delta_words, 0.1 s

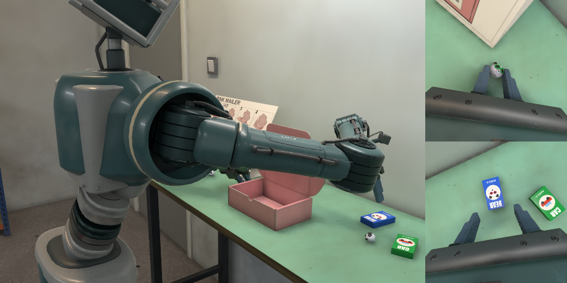R 419 402 984, 38 91 17, 42 -1 -91, 67. L 109 487 1317, 40 77 50, 86 -13 -49, 25. Base. Camera 504, 0 25 97, 100 1 0

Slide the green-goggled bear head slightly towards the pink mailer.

R right 0 L down 2 tipnear 1 open 6 B500500500
